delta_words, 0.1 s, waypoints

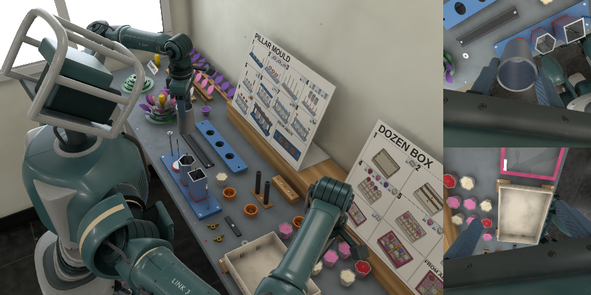R 193 760 490, 0 100 0, -66 0 -75, 110. L -123 733 1013, 1 100 1, -17 1 -98, 53. Base. Camera 992, -1 66 75, 100 1 0

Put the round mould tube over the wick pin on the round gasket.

R right 0 L left 34 down 18 near 7 cw 6 close 10 B500501500
